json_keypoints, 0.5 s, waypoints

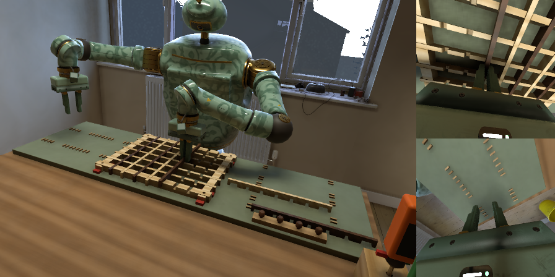R 480 -359 905, 0 0 -100, 93 -36 0, 30. L 473 94 822, 0 0 -100, 0 -100 0, 7. Base. Camera 1196 416 1231, -87 -30 -39, -36 93 8
{"right": {"points": [479.5, -359.2, 1024.8, 456.8, -350.2, 904.7, 503.3, -368.0, 904.9]}, "left": {"points": [473.4, 93.8, 942.2, 473.0, 80.1, 822.2, 473.0, 106.9, 822.2]}, "base": [0.0, 0.0, 0.000]}

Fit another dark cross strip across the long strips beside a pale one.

{"right": {"points": [479.6, -359.3, 1024.7, 456.8, -350.3, 904.7, 503.4, -368.0, 904.8]}, "left": {"points": [473.0, 93.3, 927.6, 472.9, 83.1, 807.6, 472.9, 103.1, 807.6]}, "base": [-0.1, 0.1, 0.000]}
